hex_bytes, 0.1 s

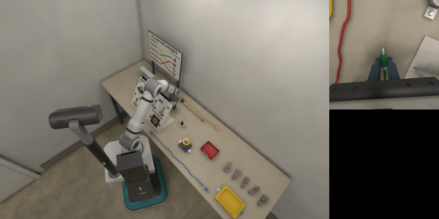R 102 1305 937, 9 100 -4, -41 0 -91, 14. Base. Camera 2195, 1 82 57, 100 -1 0

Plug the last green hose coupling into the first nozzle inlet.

7E77C07118197DF638FF9800800800
